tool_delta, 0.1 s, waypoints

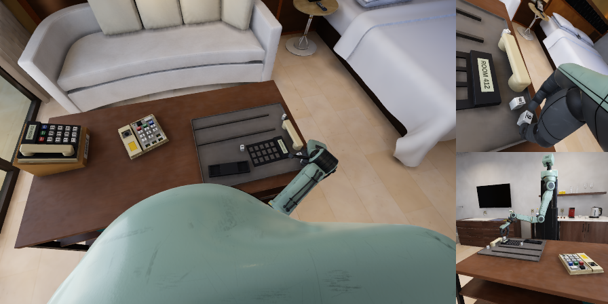R 358 805 421, 2 100 4, 43 -4 90, 14, tips 19 33 148, 20 80 150, 8 52 89, -13 48 80. Base. Head -20 60. Camera 1646, 0 87 49, 100 0 0

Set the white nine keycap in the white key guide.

R500499505500500501494t500502500i500497500m500499499r500500499 B500500500 E501500
